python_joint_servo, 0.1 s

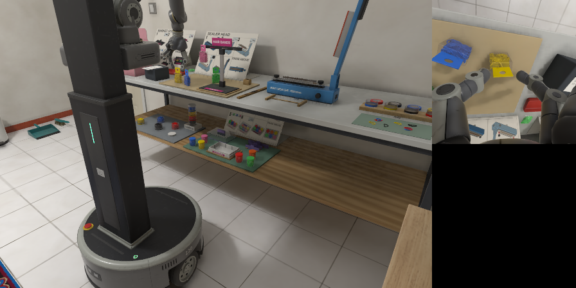R joints -2 41 20 107 -19 33 -75, 576 208 887, 6 16 -99, -5 99 16, 46, tips 0 -36 176, 30 127 155, 0 33 178, -30 126 155. Torso joints 801. Base. Camera -726 -960 1211, 74 51 -43, 56 -83 -2
arm.servo_j([-0.027, 0.711, 0.357, 1.870, -0.337, 0.574, -1.310])
arm.gripper.move(0.046)
arm.move_thumb(0.000, -0.036, 0.176)
arm.move_index(0.030, 0.127, 0.155)
arm.move_middle(0.000, 0.033, 0.178)
arm.move_ring(-0.030, 0.126, 0.155)
torso.move(0.801)
base.move(0.000, 0.000, 0.000)

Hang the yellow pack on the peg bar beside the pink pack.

arm.servo_j([-0.029, 0.714, 0.355, 1.873, -0.337, 0.565, -1.306])
arm.move_thumb(0.000, -0.037, 0.176)
